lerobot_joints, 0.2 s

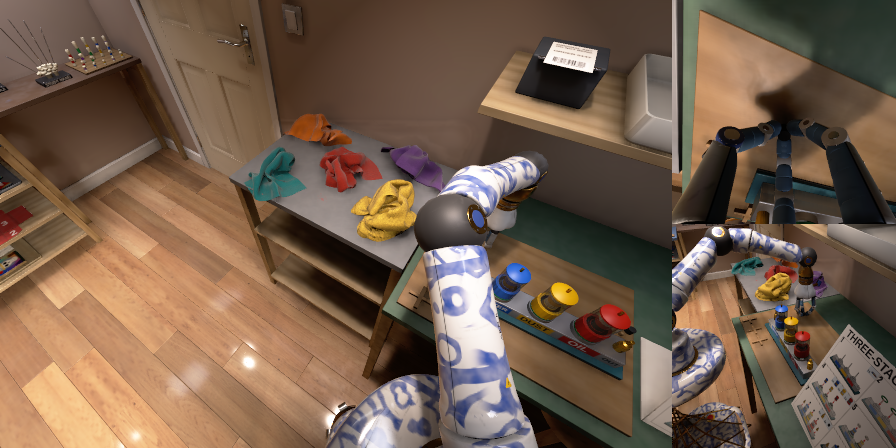R joints -44 64 -64 76 57 74 78, 610 106 36, 0 0 -100, -16 -99 0, 9, tips 0 -12 145, 11 6 146, -12 7 146. Torso joints 464. Base. Camera 4 192 683, 53 34 -78, 54 -84 0
{"j1.pos": -44.1, "j2.pos": 63.6, "j3.pos": -63.5, "j4.pos": 76.4, "j5.pos": 56.6, "j6.pos": 73.7, "j7.pos": 78.4, "grip.pos": 7, "thumb_x.pos": 0.0, "thumb_y.pos": -12.1, "thumb_z.pos": 145.5, "index_x.pos": 11.0, "index_y.pos": 5.9, "index_z.pos": 145.7, "middle_x.pos": -11.5, "middle_y.pos": 6.7, "middle_z.pos": 145.8, "t1.pos": 464.4, "forward.pos": 0.0, "left.pos": 0.0, "turn_left.pos": 0.0}

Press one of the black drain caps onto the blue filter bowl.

{"j1.pos": -47.6, "j2.pos": 58.4, "j3.pos": -65.9, "j4.pos": 83.5, "j5.pos": 54.8, "j6.pos": 71.8, "j7.pos": 75.7, "grip.pos": 0, "thumb_x.pos": 0.0, "thumb_y.pos": -4.9, "thumb_z.pos": 142.4, "index_x.pos": 0.3, "index_y.pos": 0.1, "index_z.pos": 139.8, "middle_x.pos": -0.8, "middle_y.pos": 0.0, "middle_z.pos": 139.8, "t1.pos": 464.4, "forward.pos": 0.1, "left.pos": 0.0, "turn_left.pos": 0.0}
